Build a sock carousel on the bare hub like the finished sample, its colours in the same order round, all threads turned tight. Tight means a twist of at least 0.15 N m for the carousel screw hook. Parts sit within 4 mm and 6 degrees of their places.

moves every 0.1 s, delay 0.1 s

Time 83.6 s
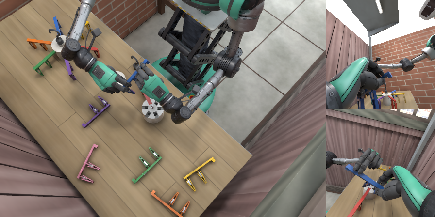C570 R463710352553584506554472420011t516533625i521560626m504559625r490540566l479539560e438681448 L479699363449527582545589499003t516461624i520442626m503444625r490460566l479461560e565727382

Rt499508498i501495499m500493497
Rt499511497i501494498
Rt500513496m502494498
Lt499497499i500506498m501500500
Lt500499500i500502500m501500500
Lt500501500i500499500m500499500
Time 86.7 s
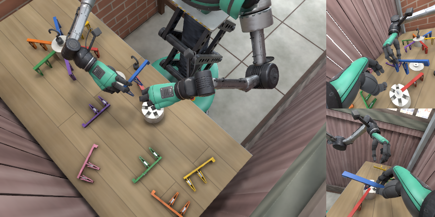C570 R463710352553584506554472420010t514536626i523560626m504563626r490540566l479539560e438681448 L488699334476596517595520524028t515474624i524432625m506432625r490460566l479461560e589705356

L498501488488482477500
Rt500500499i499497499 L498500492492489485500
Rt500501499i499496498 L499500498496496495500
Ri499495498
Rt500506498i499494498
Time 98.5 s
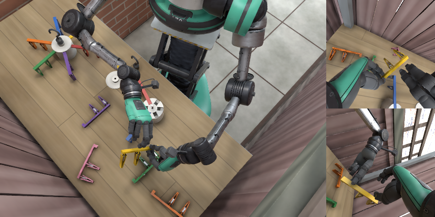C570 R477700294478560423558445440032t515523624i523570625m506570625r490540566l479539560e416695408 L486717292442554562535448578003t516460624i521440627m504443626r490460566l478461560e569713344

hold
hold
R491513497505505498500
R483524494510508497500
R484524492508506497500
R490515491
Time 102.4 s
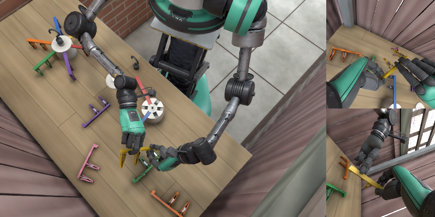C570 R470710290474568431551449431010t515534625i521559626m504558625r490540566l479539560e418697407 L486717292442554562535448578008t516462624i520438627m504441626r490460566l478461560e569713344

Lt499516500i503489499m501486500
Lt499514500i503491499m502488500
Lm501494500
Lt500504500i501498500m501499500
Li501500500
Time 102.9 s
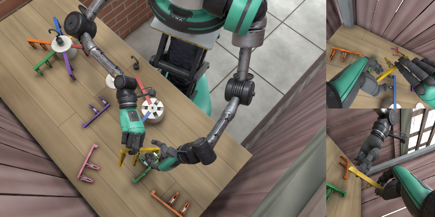C570 R470710290474568431551449431010t516534625i521559626m504558625r490540566l479539560e418697407 L486717292442554562535448578039t515480624i523426626m506425626r490460566l478461560e569713344

hold
L502498498
L512489488
R499500505502501499500 L522481476498501499500
R492504525509506493500 L524484466493504496500
R483509546517511486500e481495526 L520494463487507493500
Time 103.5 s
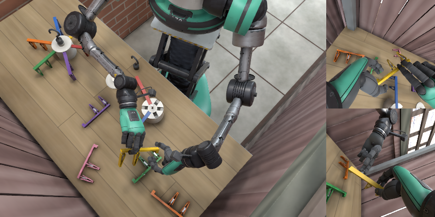C570 R470710291474569432551450430010t516534625i521559626m504558625r490540566l479539560e418697407 L490713287443554561535449578040t515481624i523426626m506426626r490460566l478461560e570709341

R477512559521514482500e477492534 L512506464481509489500
R476512562522514481500e478490536 L505515466477511487500
R477513562523514481500e479489538 L502521467476512486500
R477514561524514481500e481486540 L502523466475512486500
R476514561524515482500e483482543 L503523466474512486500
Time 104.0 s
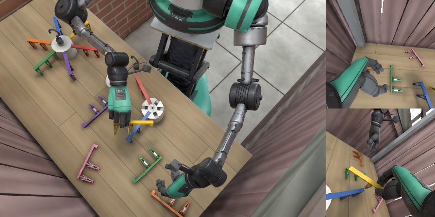C570 R460716320487592464519467408010t516534625i521559626m504558625r490540566l479539560e407693425 L497718268465581547542468585040t515481624i523426626m506426626r490460566l478461560e569698333

R477516558522514483500e485479544 L503523467474512486500
R484525542516510487500 L502523469475512486500
R492532522510506492500 L501525470476512487500
R497524507 L501530475480509490500
L501535484487506493500
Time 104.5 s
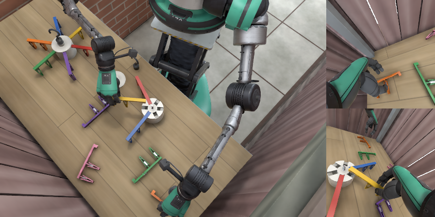C570 R452728345508600494495495400010t516534625i521559626m504558625r490540566l479539560e402687443 L500730249494599512556494583040t515481624i523426626m506426626r490460566l478461560e565694331

L500525493493503497500
R500499501
hold
L500500501
R500501499 L499502501t500497500i500504500m500504500
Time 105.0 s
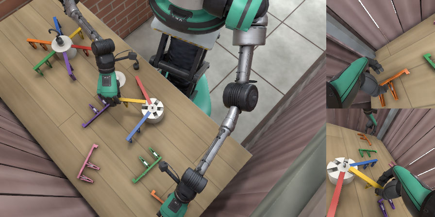C570 R452730345508600496494496400010t516534625i521559626m504558625r490540566l479539560e402687444 L500740244500600500560500580040t515481624i523426626m506426626r490460566l478461560e564696332

R502506495502499501500 L490508506t500495500i500506500m500506500
R503510492503498502500 L480515513t500495500
R503510493 L474519517t500495500i500506500m500506500
R501508496501500500500 L475519516t500496500
R501507497 L485518511t500499500i500501500m500501500
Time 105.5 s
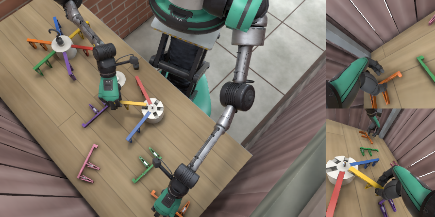C570 R453734343506600499496499400010t516534625i521559626m504558625r490540566l479539560e403690440 L493745249500600500560500580029t515476624i523432626m506432626r490460566l478461560e561699334

R501508497 L495516504t500494499i500504499m500504499r500500499l500500499
R502508498 L500513500t500498500i500501500m500500499r499500500l501500500
R501509500 L500510500t500496499i500503499m500503499
R500508501 Lt500501500i500499500m500499500
R499508501 L500501501
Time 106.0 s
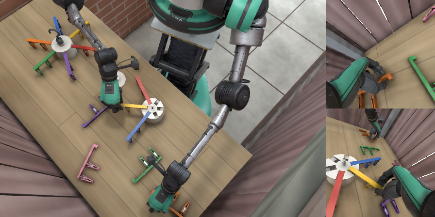C570 R453738342507600499496499400010t516534625i521559626m504558625r490540566l479539560e404692439 L489753251500600500560500580020t515471624i524436625m506436625r490460566l479461560e558701336

Lr501500500
L501500500
hold
hold
hold
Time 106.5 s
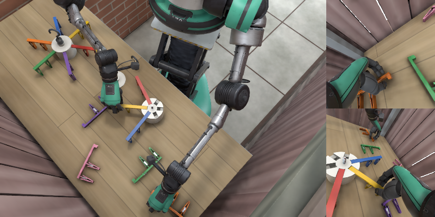C570 R453740342507600499495499400010t516534625i521559626m504558625r490540566l479539560e404692440 L489753252500600500560500580022t515472624i524435625m506435625r490460566l479461560e558701336

hold
hold
L500499500
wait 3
Lt501488500i498505500m498506501
hold
Lt501487499i498505500m499507500
Li499505500
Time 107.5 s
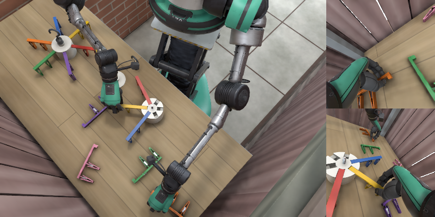C570 R453740342507600499495499400010t516534625i521559626m504558625r490540566l479539560e404692440 L489753251500600500560500580008t516463624i522439625m504440626r490460566l479461560e558701336

Lt501494499m500503499
Lt501491497i499506499m500505498
Lt501487496i499506499m500506497
Lt500484494m500508497
Lt500482493i500507498
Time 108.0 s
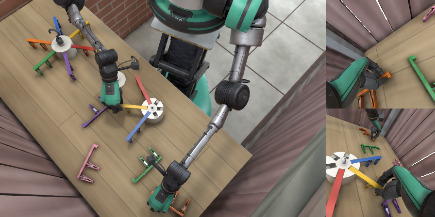C570 R453740342507600499495499400010t516534625i521559626m504558625r490540566l479539560e404692440 L489753251500600500560500580003t516460624i521441626m504442626r490460566l479461560e558701336

Lt501481492i500510497m500509496
hold
hold
hold
Rt499501499i500499499m499500500 L501484501
R500497500t499500500i500499500m499500500 L501469503500501501500
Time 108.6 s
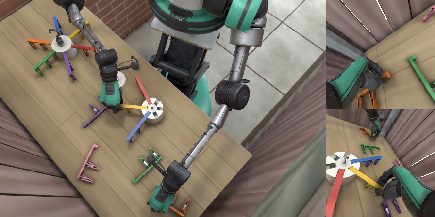C570 R453740342507600499495499400010t516534625i521559626m504558625r490540566l479539560e404692440 L489753252500600500560500580002t516459624i521440627m503442626r490460566l479461560e558701336

R500485500t500499500i500501500m500501500 L500462516497506507500
R501471500500498500500 L500465533494511513500
R506462494498491498500t500499500i500502500m501502500 L502469548492516518500e555527522
R512461487495482496500t500497500i500504500m501504500 L502471556491519521500
R517464481493474494500t500492499i501509499m501510500 L502474559491520523500
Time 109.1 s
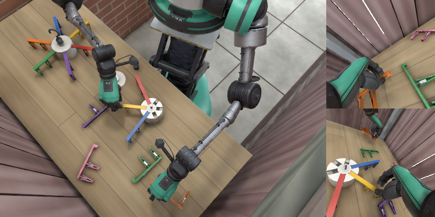C570 R454730341508600498500498400013t515532625i521561626m504560625r490540566l479539560e403689438 L489737263483598493569516570002t516458624i521440627m503442626r491460566l479461560e574708340

R518468478492471493500t500491499i502509499m501510500 L501475559491520524500
R517470476491469493500m501507500 L500475559491521524500t498498499m501501499
R518470476491469493500t500497500i502503500 L500475559491521524500t498496499m502502499
R518470476491469492500 L500476558491521524500t498494498m502503498e525510533
R518471475491470492500 L501476557491521525500t499489496m502505498e511517538
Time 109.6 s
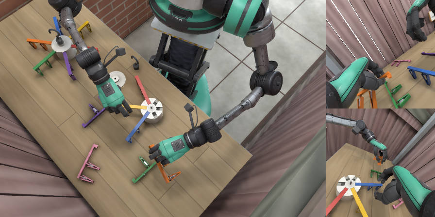C570 R463714330522597493548483414032t515523624i523570625m506570625r490540566l479539560e404688428 L489723294443582491574556538004t515461624i521443626m504441626r491460566l479461560e598715357

R518471475492470493500 L500476557491521525500t501484493m501506497e497523541
R518471475492469493500 L499476557491520525500t502480491m500507497
R518471475491469493500 L499476556491520525500
R519473476491470493500 L499477553491519524500
R522484479492473494500 L500484535494513516500t499495499m498502499
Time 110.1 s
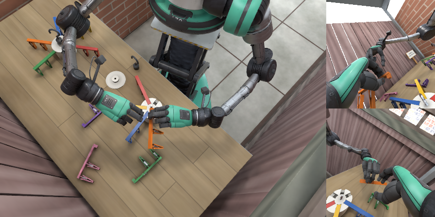C570 R473698317539592496582464455032t515523625i524570625m506570625r490540566l479539560e415688404 L488709324413550505550587503003t515459623i521442626m505442626r491460566l479461560e598726377

R524498482494478495500 L500493515497506507500t499493499m498504499
R517505489497487497500 Lt499490498m498505498
Lt501485496m499506498
Lt502481493m501507497
Lt503477491m502507497
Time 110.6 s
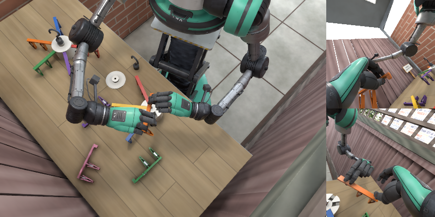C570 R483695310546589502588454487032t515523625i524570625m506570625r490540566l479539560e429685388 L488704333408537513537593492003t514461625i521443626m502442626r491460566l479461560e594728382

hold
hold
R500500499 Lt498497498m501501499
R500500499 Lt498496496m501502498
Lm501504498
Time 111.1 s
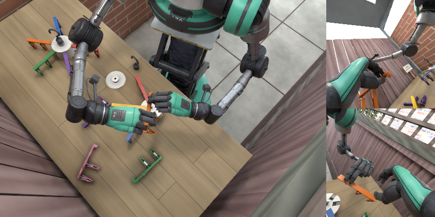C570 R483695310546589502588454486032t515523625i524570625m506570625r490540566l479539560e428685388 L488704333408537513537593493003t515459625i521441627m504442626r491460566l479461560e594728382

R500500500 Lt500490494m500505497
Lt502484493m499506497
Lt502481493m499507498
R498502502498502500500
R495506505495505500500
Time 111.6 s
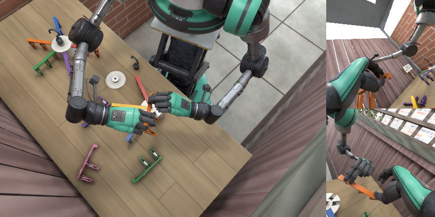C570 R482695310546589502588454486032t515523625i524570625m506570625r490540566l479539560e429685388 L488704333408537513537593493003t514461623i521443626m503443625r491460566l479461560e594728382

R491510508492507500500
R490511509491507499500
R492512507493506499500e486513522
R499514503
R503513499499501500500
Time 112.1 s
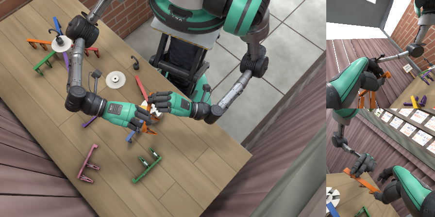C570 R479700312546588486586452483032t515523625i524570625m506570625r490540566l479539560e422692398 L488704333408537513537593492003t514460623i521442626m503442626r491460566l479461560e594728382

R505510498
R503506499
R502502500
hold
hold
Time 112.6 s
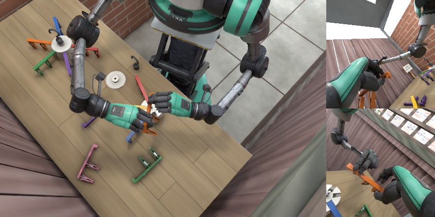C570 R480705312546588485586452482032t515523625i524570625m506570625r490540566l479539560e422694399 L488704333408537513537593493003t514460623i521442626m503442626r491460566l479461560e594728382

R500500500
R500501500501500498500
R500503499503499494500
R500505499505498492500
R500506499505498491500
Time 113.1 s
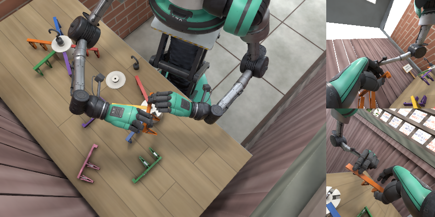C570 R481705312551585488583448482032t515523625i524570625m506570625r490540566l479539560e423694399 L488704333408537513537593492003t514460623i521442626m503442626r491460566l479461560e594728382

R501505499504498492500
R501503499
hold
hold
hold
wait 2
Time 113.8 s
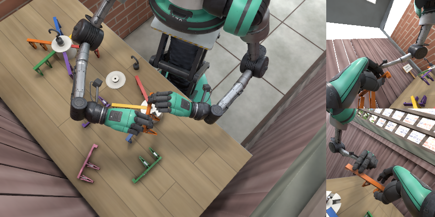C570 R481707311558581493579442481032t515523625i524570625m506570625r490540566l479539560e426696397 L488704333408537513537593493003t514460623i521442626m503442626r491460566l479461560e594728382

R500499501
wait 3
Rt501512500i498495501m498494501
hold
Ri498495501m498494501
Ri499493499m500492499
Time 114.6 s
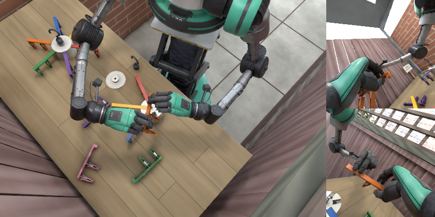C570 R481707312558581493579442481021t516531625i522567626m504566626r490540566l479539560e426696398 L488704333408537513537593493003t514460623i521442626m503442626r491460566l479461560e594728382

Ri499492499
hold
Rt500502499m500495498
Rt499504499i500496499m500493498
Rt499506498i500494498m500493497
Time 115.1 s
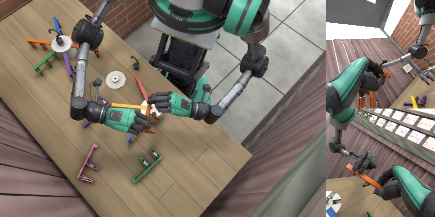C570 R481707312558581493579442481012t516533625i521560626m504560626r490540566l479539560e426696398 L488704333408537513537593493003t514460623i521442626m503442626r491460566l479461560e594728382

Rt499508497m500493497
Rt499510497i500494498
Rt499512496
Lt501488495i500507498m501501499
Lt500496499i500502500m501500500
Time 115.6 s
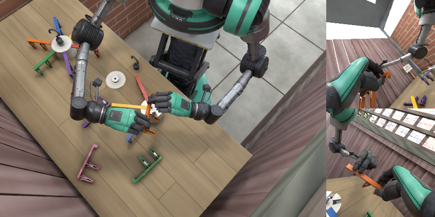C570 R481707312558581493579442481010t516533625i521558625m503557625r490540566l479539560e426696398 L488704333408537513537593493003t514460623i521442626m503442626r491460566l479461560e594728382

Lt500501500i500499500m500499500
Lt500502500
Lt500502500i499498500m499499500
Lt500502500i499498500m499498500
Lt500506500i500494499m500495499
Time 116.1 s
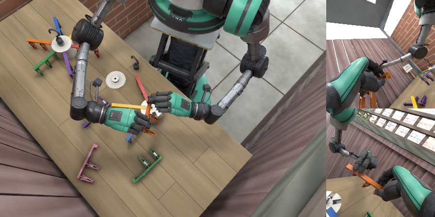C570 R481707312558581493579442481010t515533624i521558625m503557625r490540566l479539560e426696398 L488704333408537513537593492007t514462623i521440627m503440627r491460566l479461560e594728382

Lt500511501i501491499m501491499
Lt501510501i502493499m502493499
Li502496500m503496500
Li502500500
Lt500502500
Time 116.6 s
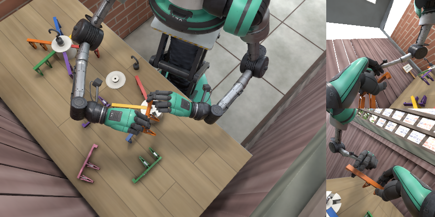C570 R481707312558581493579442481010t515533624i521558625m503557625r490540566l479539560e426696398 L488704333408537513537593492027t515473624i523431626m505432625r491460566l479461560e594728382

L502499500
L514494498
L527488496
L535485496
L534486496
L521492498
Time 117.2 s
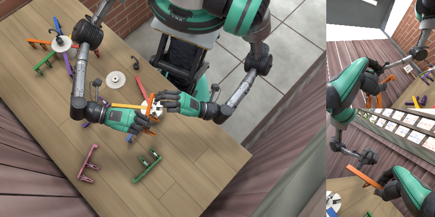C570 R481707312558581493579442481010t515533624i521558625m503557625r490540566l479539560e426696398 L497700331408538513537593493028t515475624i524432626m506432626r491460566l479461560e599727383

L507497499
hold
hold
hold
hold
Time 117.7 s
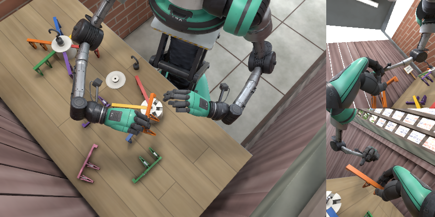C570 R481707312558581493579442481010t515533624i521558625m503557625r490540566l479539560e426696398 L502698331408538513537593492028t515475624i524432626m506432626r491460566l479461560e601726384

B500500504
B499501517
B498502534
B497502549
B496503561
B496503568
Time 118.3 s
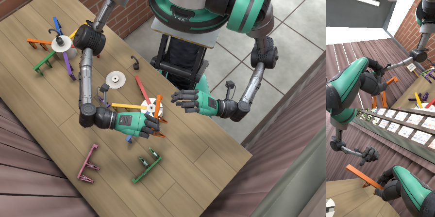C570 R492707309558581498580442488010t515533624i521558625m503557625r490540566l479539560e429696390 L511698330407538505537593496028t515475624i524432626m506432626r491460566l479461560e605726391

B496503568
B496503563
B496503553
B497502539
B499501521
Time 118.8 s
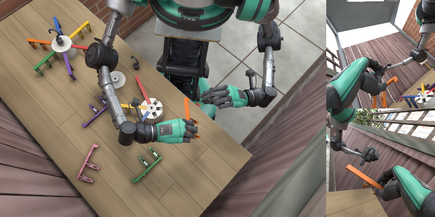C570 R521707306557581511581442506010t515533624i521558625m503557625r490540566l479539560e442696371 L536698331409537484537593504028t515475624i524432626m506432626r491460566l479461560e613726412

hold
R498500499
hold
hold
hold
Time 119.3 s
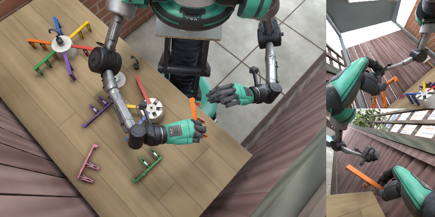C570 R526707306557581513581442509010t515533624i521558625m503557625r490540566l479539560e445696368 L539698331409538481537593506028t515475624i524432626m506432626r491460566l479461560e614726416

R486509500497494511500
R470519499494488522500
R461523497493486527500
R461524498493486527500
R462525499492485528500
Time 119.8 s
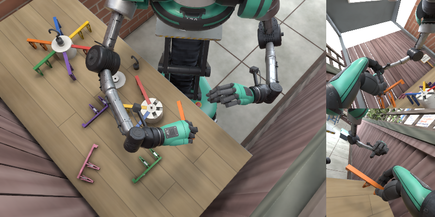C570 R515714306534593514590464524010t515533624i521558625m503557625r490540566l479539560e444690365 L540698332409537481537593506028t515475624i524432626m506432626r491460566l479461560e614726416

R465526500493486527500
R476531501495490519500
R488534501498495510500
R496524501
R500509501
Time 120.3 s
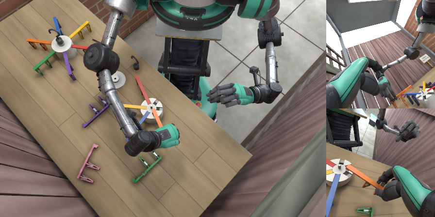C570 R499729306496600507590500544010t515533624i521558625m503557625r490540566l479539560e445685363 L540698332409537481537593505028t515475624i524432626m506432626r491460566l479461560e614726416

R501500501499500500500
hold
hold
R500504502497499498500e492501503
R499509504495499497500
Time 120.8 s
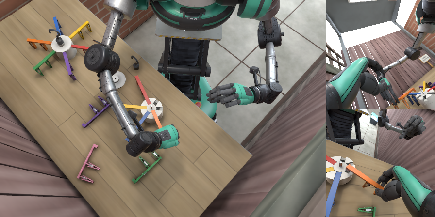C570 R499731306495600507590501544010t515533624i521558625m503557625r490540566l479539560e445686363 L540698332409537481537593505028t515475624i524432626m506432626r491460566l479461560e614726416

R499510505496499498500
R501507504
R503506503
R503507503
R502509501
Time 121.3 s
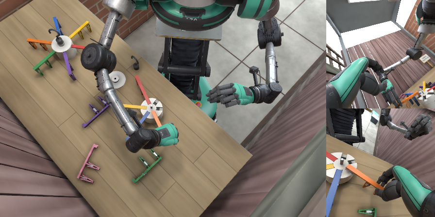C570 R499736308498600502589501545010t515533624i521558625m503557625r490540566l479539560e441688365 L539698332409537481537593505028t515475624i524432626m506432626r491460566l479461560e614726415

R500509500
R499509500
R499507500
R500504500
hold
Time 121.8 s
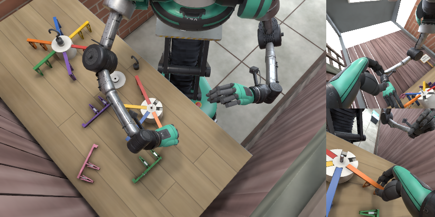C570 R499740308498600502589501545009t515533624i521558625m503557625r490540566l479539560e442690366 L540698332409537481537593506028t515475624i524432626m506432626r491460566l479461560e614726415

hold
hold
Rt499501500i499500500m500501500
Rt501500500i500499500m500499500
Rt500499500i500501500m500501500
Rt500499500i500501500m500501500
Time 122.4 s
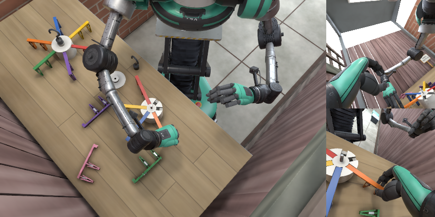C570 R499740308498600502589501545012t516532625i521559626m503558625r490540566l479539560e442690366 L540698332409537481537593506028t515475624i524432626m506432626r491460566l479461560e614726415

Rt500498500i500502500m500502500
Rt500498500i500503500m500503500
Rt500492500i501509500m500509500
R500500500t499492500i501511500m501511500
Ri502509500m502509500
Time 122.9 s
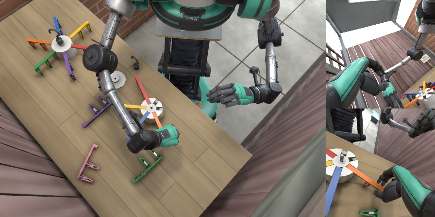C570 R499740308498600502589501545023t516527625i522565626m503565625r490540566l479539560e442690366 L540698332409537481537593505028t515475624i524432626m506432626r491460566l479461560e614726415

Rm502505500
Rm502502500
hold
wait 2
R500491500
R500475500500501500500
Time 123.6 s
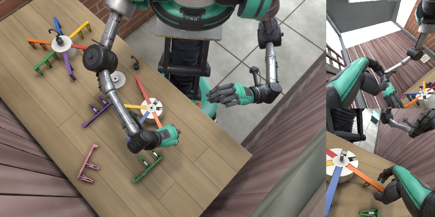C570 R499741308498600502589501545035t515522625i523572626m506572625r490540566l479539560e442690366 L540698332409537481537593505028t515475624i524432626m506432626r491460566l479461560e614726415

R495469494500507500500
R487479483500518500500
R479493473500528500500
R476501469499532499500
R476506468499533499500e487499507
